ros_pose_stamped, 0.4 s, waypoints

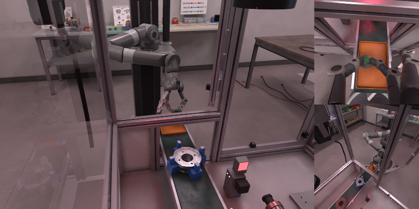R 567 60 94, 57 -3 -82, -4 -100 1, 12, tips 0 -19 175, 30 98 175, 0 16 177, -30 97 176. Base. Camera 1516 -245 695, -85 18 -50, 21 98 -1
pose: {position: {x: 0.5666, y: 0.0597, z: 0.0940}, orientation: {x: 0.954, y: -0.019, z: 0.299, w: 0.009}}
gripper: {position: 0.0117}
thumb: {thumb_x: 0.0000, thumb_y: -0.0190, thumb_z: 0.1749}
index: {index_x: 0.0303, index_y: 0.0983, index_z: 0.1751}
middle: {middle_x: 0.0000, middle_y: 0.0160, middle_z: 0.1772}
ring: {ring_x: -0.0303, ring_y: 0.0970, ring_z: 0.1756}
base: {forward: 0.0000, left: 0.0000, turn_left: 0.000}

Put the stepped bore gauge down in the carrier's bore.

pose: {position: {x: 0.5932, y: 0.0562, z: 0.1616}, orientation: {x: 0.954, y: -0.007, z: 0.301, w: 0.004}}
gripper: {position: 0.0000}
thumb: {thumb_x: 0.0000, thumb_y: 0.0056, thumb_z: 0.1629}
index: {index_x: 0.0303, index_y: 0.0974, index_z: 0.1756}
middle: {middle_x: 0.0000, middle_y: -0.0221, middle_z: 0.1558}
ring: {ring_x: -0.0303, ring_y: 0.0955, ring_z: 0.1763}
base: {forward: 0.0001, left: 0.0000, turn_left: 0.000}
